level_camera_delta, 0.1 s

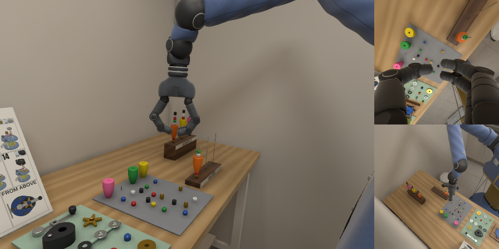R -25 199 733, 1 100 0, 100 -1 -2, 15, tips 0 -19 159, 15 18 160, -15 18 161. Base. Camera 393, 2 22 97, 100 -7 0

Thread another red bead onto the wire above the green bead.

R477524481500483501499t500500500i500500500m500500500 B500500500
